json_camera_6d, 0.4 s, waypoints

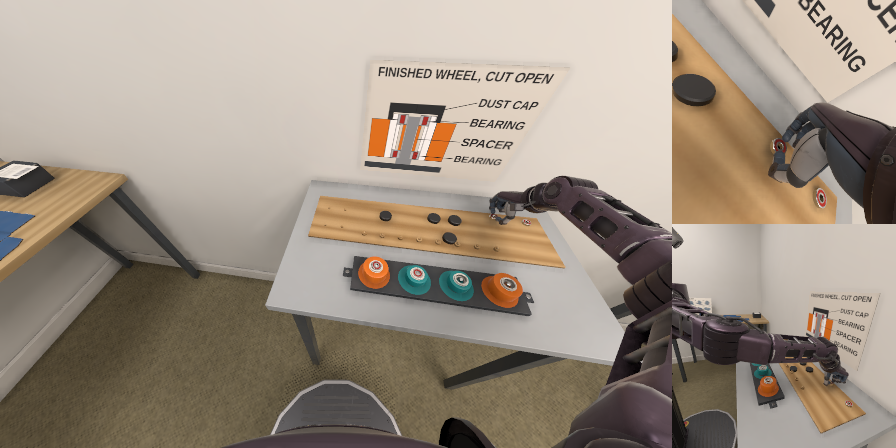R 466 -21 658, 0 66 75, -2 -75 66, 8, tips 15 24 91, 15 53 92, 5 36 59, -8 34 53, -18 33 48. Base. Camera 1359, 0 -66 -75
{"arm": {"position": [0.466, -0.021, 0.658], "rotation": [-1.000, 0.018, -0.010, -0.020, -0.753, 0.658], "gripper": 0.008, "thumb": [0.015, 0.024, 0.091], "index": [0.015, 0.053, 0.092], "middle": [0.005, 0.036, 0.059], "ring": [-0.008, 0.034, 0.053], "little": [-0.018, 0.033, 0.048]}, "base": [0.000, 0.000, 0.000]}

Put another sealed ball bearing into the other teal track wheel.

{"arm": {"position": [0.420, -0.008, 0.592], "rotation": [-0.980, 0.153, -0.127, -0.199, -0.737, 0.645], "gripper": 0.000, "thumb": [0.015, 0.028, 0.089], "index": [0.016, 0.047, 0.090], "middle": [0.005, 0.036, 0.056], "ring": [-0.008, 0.034, 0.050], "little": [-0.017, 0.033, 0.045]}, "base": [0.000, 0.000, 0.000]}
